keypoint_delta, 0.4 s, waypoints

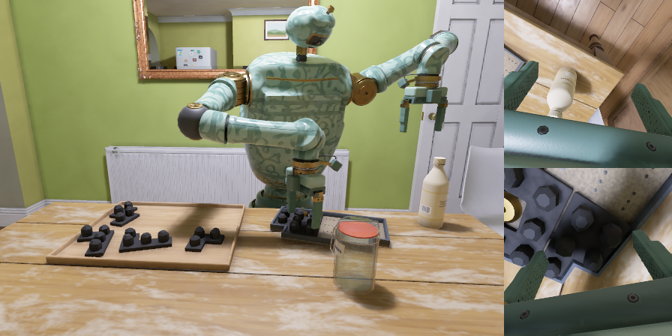R 134 330 765, 0 100 0, 44 0 -90, 100. L 517 125 961, 0 100 0, 98 0 20, 110. Base. Camera 1040, 0 25 97, 100 0 0

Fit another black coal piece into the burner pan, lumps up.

R455474488527500509472499490 L500500500 B500500500
